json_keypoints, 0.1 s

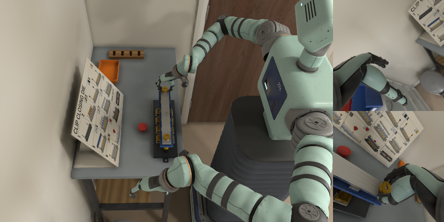R 427 -274 136, -1 0 -100, 97 -24 -1, 33, tips 14 17 104, 20 62 106, 5 62 105. L 498 321 323, 0 0 -100, -100 0 0, 81, tips 13 10 103, 18 -89 104, 3 -90 105. Base. Camera 504 681 1195, -6 -61 -79, -100 3 5
{"right": {"points": [427.5, -273.8, 256.1, 401.2, -268.0, 136.2, 452.2, -280.6, 135.9], "thumb": [13.8, 16.8, 104.4], "index": [20.0, 62.1, 105.9], "middle": [5.3, 61.9, 105.4]}, "left": {"points": [498.2, 321.3, 443.3, 447.6, 321.2, 323.4, 548.2, 321.3, 323.2], "thumb": [12.7, 10.3, 103.3], "index": [17.8, -89.0, 104.3], "middle": [3.4, -89.5, 105.2]}, "base": [0.0, 0.0, 0.000]}

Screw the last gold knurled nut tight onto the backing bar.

{"right": {"points": [426.9, -275.3, 256.7, 398.9, -280.7, 136.8, 453.7, -269.5, 136.6], "thumb": [13.2, 15.5, 104.4], "index": [19.7, 64.5, 105.8], "middle": [5.3, 62.6, 105.3]}, "left": {"points": [498.2, 320.9, 443.4, 447.6, 320.8, 323.6, 548.2, 320.9, 323.3]}}
